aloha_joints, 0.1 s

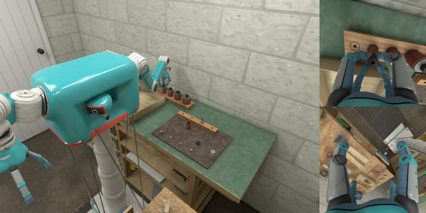R joints 85 105 -59 127 116 -101 -43, 298 -379 454, 1 -9 -100, 2 100 -9, 126, tips 0 -73 123, 72 0 123, 0 72 123, -72 0 123. L joints -15 30 109 80 6 -112 127, -162 741 107, 1 1 -100, 57 82 2, 31, tips 0 22 123, 22 0 123, 0 -22 123, -22 0 123. Torso joints 624. Base. Camera 775 -360 901, -55 61 -58, 75 66 -1
[-0.265, 0.530, 1.904, 1.401, 0.101, -1.963, 2.209, 0.24, 0.000, 0.022, 0.123, 0.022, 0.000, 0.123, 0.000, -0.022, 0.123, -0.022, 0.000, 0.123, 1.481, 1.825, -1.029, 2.221, 2.016, -1.763, -0.757, 1.00, 0.000, -0.073, 0.123, 0.072, 0.000, 0.123, 0.000, 0.072, 0.123, -0.072, 0.000, 0.123, 0.624, 0.000, 0.000, 0.000]

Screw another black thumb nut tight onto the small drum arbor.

[-0.267, 0.531, 1.903, 1.395, 0.102, -1.958, 2.206, 0.18, 0.000, 0.018, 0.123, 0.017, 0.000, 0.123, 0.000, -0.019, 0.123, -0.017, 0.000, 0.123, 1.481, 1.825, -1.029, 2.222, 2.016, -1.762, -0.757, 1.00, 0.000, -0.073, 0.123, 0.072, 0.000, 0.123, 0.000, 0.072, 0.123, -0.072, 0.000, 0.123, 0.624, 0.000, 0.000, 0.000]
